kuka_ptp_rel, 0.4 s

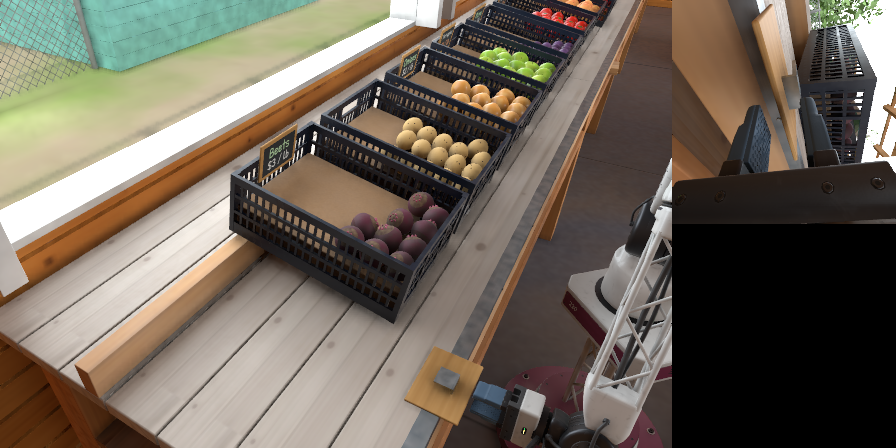R joints -39 9 45 98 -94 86 63, 692 306 5, 71 -71 -3, 0 -4 100, 30. Camera 1093 799 824, -20 -79 -58, -97 24 0

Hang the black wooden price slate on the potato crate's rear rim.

PTP_REL {A1 2.02, A2 0.47, A3 0.02, A4 -0.28, A5 -2.45, A6 -0.05, A7 -0.80}
